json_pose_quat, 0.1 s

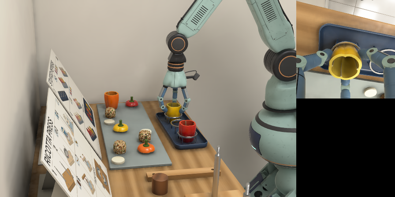R 370 23 59, 1 0 -100, 12 99 1, 51, tips 0 -34 146, 29 16 146, -29 16 146. Camera 482 1495 616, -1 -94 -33, -100 0 2
{"arm": {"position": [0.370, 0.023, 0.059], "rotation": [0.003, 0.061, 0.998, 0.002], "gripper": 0.051, "thumb": [0.000, -0.034, 0.146], "index": [0.029, 0.016, 0.146], "middle": [-0.029, 0.016, 0.146]}}

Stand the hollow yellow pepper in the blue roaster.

{"arm": {"gripper": 0.053, "thumb": [0.000, -0.036, 0.146], "index": [0.031, 0.018, 0.146], "middle": [-0.031, 0.018, 0.146]}}
